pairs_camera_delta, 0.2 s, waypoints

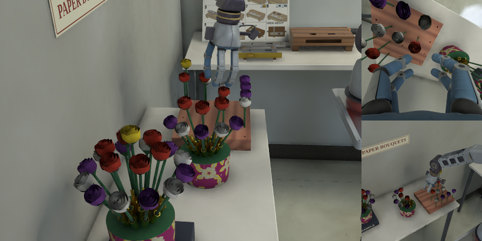R 100 -115 1092, -11 89 45, 27 46 -85, 41, tips 18 -28 146, 18 29 147, -18 28 146, -18 -27 147. Camera 575, -5 -88 -47

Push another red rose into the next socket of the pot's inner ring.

position x=+3 y=+17 z=+29 rotation rx=-0.5 ry=+0.5 rz=-0.9 grip=-1 thumb thumb_x=+0 thumb_y=+0 thumb_z=+0 index index_x=+0 index_y=+0 index_z=+0 middle middle_x=+0 middle_y=-1 middle_z=+0 ring ring_x=+0 ring_y=+0 ring_z=+0
